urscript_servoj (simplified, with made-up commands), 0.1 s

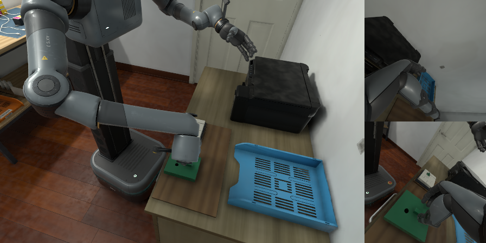R joints 41 51 -56 81 105 -66 -82, 527 -193 75, -1 2 -100, -22 98 2, 28, tips 17 24 124, 25 68 125, 6 68 125, -13 41 66. L joints -12 56 -11 133 31 -27 127, 544 199 355, 45 -89 -10, -80 -45 41, 96, tips 17 13 122, 29 -106 123, 6 -107 125, -18 -107 121. Torso joints 735. Base. Camera 711 -608 718, -32 63 -71, 87 48 4
right: servoj([0.7234, 0.8925, -0.9843, 1.4088, 1.8365, -1.1442, -1.4314])
right: rq_move(182)
right: set_thumb([0.017, 0.024, 0.124])
right: set_index([0.025, 0.068, 0.125])
right: set_middle([0.006, 0.068, 0.125])
right: set_ring([-0.013, 0.041, 0.066])
left: servoj([-0.2092, 0.9701, -0.1878, 2.3222, 0.5342, -0.4757, 2.2109])
left: rq_move(0)
left: set_thumb([0.017, 0.013, 0.122])
left: set_index([0.029, -0.106, 0.123])
left: set_middle([0.006, -0.107, 0.125])
left: set_ring([-0.018, -0.107, 0.121])
set_torso([0.735])
set_base([0.000, 0.000, 0.0000])

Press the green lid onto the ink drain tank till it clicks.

right: servoj([0.7224, 0.8900, -0.9879, 1.4067, 1.8304, -1.1417, -1.4307])
right: rq_move(195)
right: set_thumb([0.017, 0.025, 0.124])
right: set_index([0.025, 0.067, 0.125])
right: set_middle([0.006, 0.067, 0.125])
right: set_ring([-0.013, 0.040, 0.066])
set_base([0.000, 0.000, 0.0003])
